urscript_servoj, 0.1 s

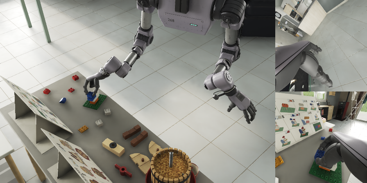R joints -21 14 107 -31 -58 112, 390 -425 90, 54 6 -84, 14 -99 2, 26, tips 15 27 124, 22 68 125, 5 68 125, -12 43 55, -28 40 51. L joints -30 -1 125 -41 -94 69, 203 379 111, -18 7 -98, -23 -97 -3, 96, tips 15 12 123, 26 -105 124, 5 -106 125, -16 -106 122, -40 -102 103. Torso joints 496. Base. Camera 1364 515 1212, -64 -41 -65, -50 87 -5
servoj([-0.3726, 0.2369, 1.8669, -0.5381, -1.0150, 1.9505]) # right
rq_move(185) # right
set_thumb([0.015, 0.027, 0.124]) # right
set_index([0.022, 0.068, 0.125]) # right
set_middle([0.005, 0.068, 0.125]) # right
set_ring([-0.012, 0.043, 0.055]) # right
set_little([-0.028, 0.040, 0.051]) # right
servoj([-0.5260, -0.0213, 2.1822, -0.7186, -1.6323, 1.2047]) # left
rq_move(0) # left
set_thumb([0.015, 0.012, 0.123]) # left
set_index([0.026, -0.105, 0.124]) # left
set_middle([0.005, -0.106, 0.125]) # left
set_ring([-0.016, -0.106, 0.122]) # left
set_little([-0.040, -0.102, 0.103]) # left
set_torso([0.496])
set_base([0.000, 0.000, 0.0000])

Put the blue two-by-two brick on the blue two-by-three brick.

servoj([-0.3717, 0.2441, 1.8675, -0.5203, -1.0191, 1.9394]) # right
rq_move(226) # right
set_thumb([0.017, 0.046, 0.118]) # right
set_index([0.021, 0.057, 0.122]) # right
set_middle([0.005, 0.058, 0.121]) # right
set_ring([-0.012, 0.042, 0.056]) # right
